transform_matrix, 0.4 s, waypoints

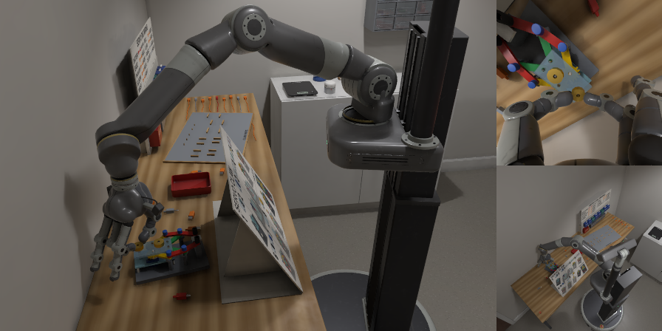R 630 401 940, 1 3 -100, 42 91 3, 17, tips 0 -23 158, 30 99 174, 0 17 160, -30 104 172. Base. Camera 222 1142 1611, 14 -86 -50, -99 -14 -4
matrix: -0.906 0.423 0.010 0.630 0.423 0.906 0.028 0.401 0.003 0.030 -1.000 0.940; gripper: 0.017; thumb: 0.000 -0.023 0.158; index: 0.030 0.099 0.174; middle: 0.000 0.017 0.160; ring: -0.030 0.104 0.172
base: 0.000 0.000 0.000

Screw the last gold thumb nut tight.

matrix: -0.961 0.275 0.006 0.630 0.275 0.961 0.029 0.401 0.003 0.030 -1.000 0.939; gripper: 0.027; thumb: 0.000 -0.028 0.158; index: 0.030 0.104 0.172; middle: 0.000 0.024 0.160; ring: -0.030 0.107 0.170
